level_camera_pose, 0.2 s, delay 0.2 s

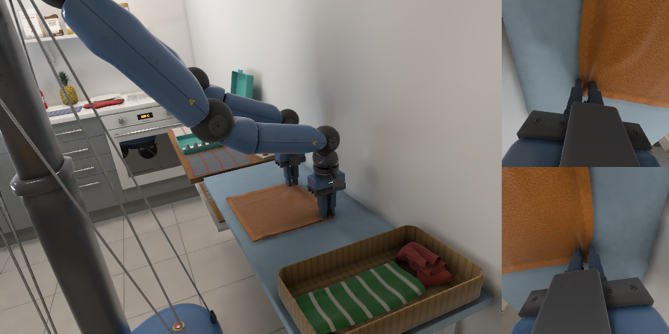R 165 525 823, 0 100 0, 94 0 34, 15. L 87 525 1041, 0 100 0, -94 1 -34, 15. Base. Camera 540, -4 40 92, 99 11 0
R541631456500600500594500534015 L522631510500600500406501466015 B500500500

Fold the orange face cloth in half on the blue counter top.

R539633455499600500594501534004 L519633510499600500406499466004 B501500500
